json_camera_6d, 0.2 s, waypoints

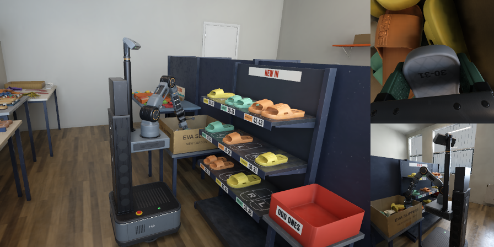R 15 72 2172, 37 90 24, 10 22 -97, 73. Base. Camera 1375, 3 -96 -27
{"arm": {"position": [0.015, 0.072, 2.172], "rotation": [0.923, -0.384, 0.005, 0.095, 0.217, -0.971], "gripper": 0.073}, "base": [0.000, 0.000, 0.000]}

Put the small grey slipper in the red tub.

{"arm": {"position": [0.017, 0.051, 2.169], "rotation": [0.924, -0.381, -0.001, 0.090, 0.221, -0.971], "gripper": 0.063}, "base": [0.000, 0.000, 0.000]}
